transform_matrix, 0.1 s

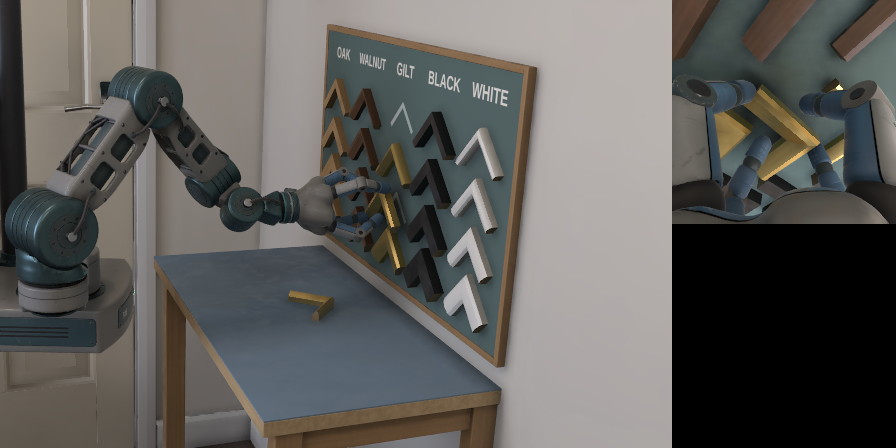R 629 104 201, 95 30 0, 21 -68 70, 84, tips 0 -51 157, 34 0 154, 0 53 158, -33 0 154. Base. Camera 406 -1628 641, 9 96 -27, 100 -7 5
matrix: -0.214 0.212 0.953 0.629 0.671 -0.677 0.302 0.104 0.710 0.704 0.002 0.201; gripper: 0.084; thumb: 0.000 -0.051 0.157; index: 0.034 0.000 0.154; middle: 0.000 0.053 0.158; ring: -0.033 0.000 0.154
base: 0.000 0.000 0.000

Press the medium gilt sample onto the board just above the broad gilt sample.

matrix: -0.214 0.213 0.953 0.633 0.671 -0.677 0.302 0.105 0.710 0.705 0.002 0.201; gripper: 0.070; thumb: 0.000 -0.039 0.155; middle: 0.000 0.033 0.154
